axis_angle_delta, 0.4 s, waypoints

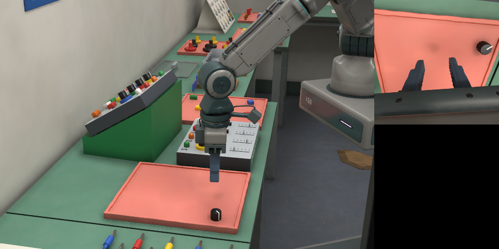R 583 231 859, 0 -1 -100, 35 94 -1, 40. Base. Camera 978 1271 1420, -28 -89 -37, -95 30 0

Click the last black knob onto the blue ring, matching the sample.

position: 3.0 9.0 -1.9; rotation: 0.03 -0.01 1.00 15.5
base: 0.0 0.0 0.0
